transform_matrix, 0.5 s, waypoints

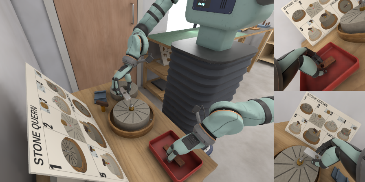R 492 6 925, 4 30 -95, 100 0 4, 17, tips 14 22 104, 19 52 106, 4 51 105. L 443 268 818, 6 -20 -98, -100 2 -6, 17, tips 13 -23 104, 18 -52 106, 4 -52 105. Base. Camera 681 425 1262, -42 -70 -58, -86 51 1
right matrix: -0.016 0.999 0.040 0.492 0.953 0.003 0.303 0.006 0.303 0.043 -0.952 0.925; gripper: 0.017; thumb: 0.014 0.022 0.104; index: 0.019 0.052 0.106; middle: 0.004 0.051 0.105
left matrix: -0.033 -0.998 0.060 0.443 -0.980 0.020 -0.200 0.268 0.199 -0.065 -0.978 0.818; gripper: 0.017; thumb: 0.013 -0.023 0.104; index: 0.018 -0.052 0.106; middle: 0.004 -0.052 0.105
base: 0.000 0.000 0.000

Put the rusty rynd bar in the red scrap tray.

right matrix: -0.018 0.999 0.040 0.478 0.953 0.005 0.304 0.045 0.303 0.043 -0.952 0.906; gripper: 0.002; thumb: 0.015 0.037 0.100; index: 0.018 0.045 0.103; middle: 0.004 0.045 0.102
left matrix: -0.033 -0.998 0.060 0.443 -0.980 0.020 -0.199 0.268 0.198 -0.065 -0.978 0.818; gripper: 0.002; thumb: 0.014 -0.036 0.101; index: 0.017 -0.042 0.102; middle: 0.003 -0.046 0.103
